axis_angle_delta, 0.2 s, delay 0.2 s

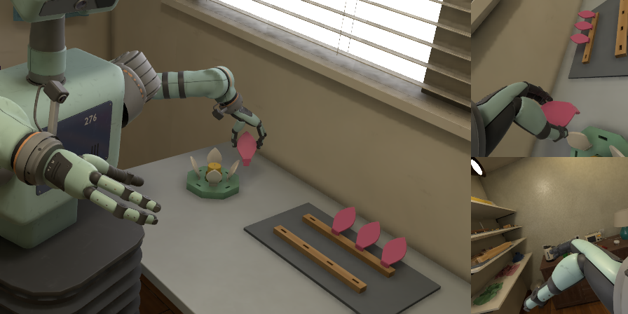R 440 -253 534, 67 64 -38, 73 -66 17, 81, tips 13 -10 103, 18 89 104, 3 90 105. L 98 640 155, -6 7 -100, -78 -63 0, 49, tips 13 -8 105, 18 -72 105, 4 -67 105. Base. Camera 852 -786 937, -43 78 -46, 85 52 9

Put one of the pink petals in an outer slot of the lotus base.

right position: 0.0 0.0 0.0
left position: -11.5 -0.1 -0.8; rotation: -0.07 -0.06 1.00 28.0; gripper: 3.5; thumb: 0.1 -0.5 0.0; index: 0.0 0.4 0.0; middle: 0.0 0.1 0.0
base: 0.0 0.0 0.0
